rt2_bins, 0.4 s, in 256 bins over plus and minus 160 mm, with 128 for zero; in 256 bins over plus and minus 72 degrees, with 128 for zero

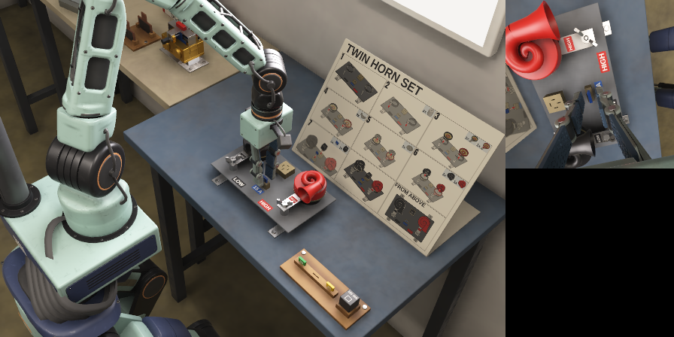R 382 -101 70, -1 0 -100, -100 1 1, 23. Base. Camera -252 -791 1056, 46 52 -72, 76 -65 1

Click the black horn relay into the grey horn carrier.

0 103 92 159 128 128 128 163 128 128 128
